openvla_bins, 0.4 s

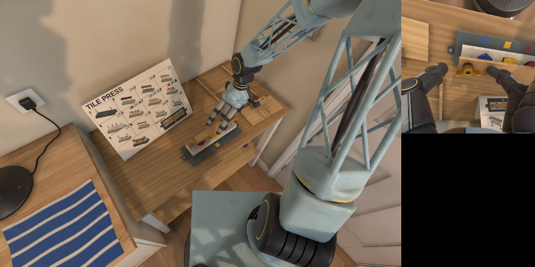R 145 -88 904, -5 56 83, -72 56 -41, 75, tips 0 -51 176, 30 124 157, 0 47 178, -30 124 157. Base. Head 1 59. Camera 1646, 0 -52 -85

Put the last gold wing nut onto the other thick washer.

128 126 123 131 132 126 132 128 128 128 128 128 128 128 130 129 128 128 128 128 128 128 128 128
